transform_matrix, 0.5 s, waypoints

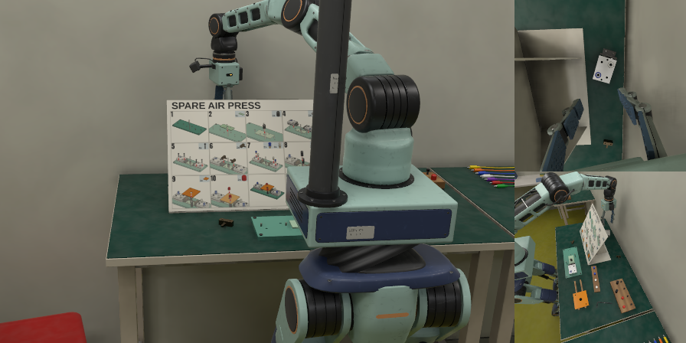R 668 239 174, 1 0 -100, 97 22 0, 70. Base. Camera -1108 416 649, 93 -15 -33, -15 -99 3
matrix: -0.224 0.975 0.005 0.668 0.975 0.224 -0.003 0.239 -0.004 0.004 -1.000 0.174; gripper: 0.070
base: 0.000 0.000 0.000

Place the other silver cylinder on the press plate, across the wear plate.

matrix: -0.224 0.974 0.006 0.667 0.974 0.224 -0.002 0.239 -0.004 0.005 -1.000 0.174
base: 0.000 0.053 0.002
